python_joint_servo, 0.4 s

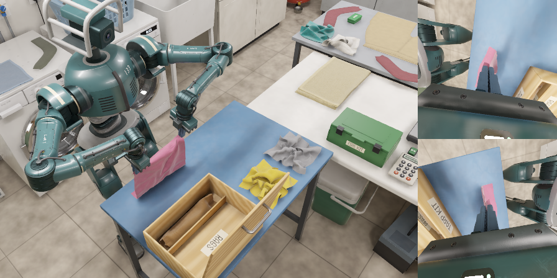R joints 95 42 -99 123 102 -85 -9, 316 -127 1008, -22 1 -98, -98 2 22, 3. L joints 92 40 -95 121 102 -88 -11, 320 121 1016, -22 -1 -98, 98 -2 -22, 2. Torso joints 456. Base. Camera 1142 -591 2084, -48 51 -72, 75 66 -4
right.servo_j([1.650, 0.724, -1.730, 2.138, 1.786, -1.478, -0.161])
right.gripper.move(0.003)
left.servo_j([1.608, 0.704, -1.656, 2.118, 1.784, -1.535, -0.188])
left.gripper.move(0.002)
torso.move(0.456)
base.move(0.000, 0.000, 0.000)

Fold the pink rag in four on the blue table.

right.servo_j([1.596, 0.702, -1.771, 2.066, 1.642, -1.422, -0.201])
right.gripper.move(0.005)
left.servo_j([1.555, 0.685, -1.696, 2.049, 1.640, -1.477, -0.235])
left.gripper.move(0.003)
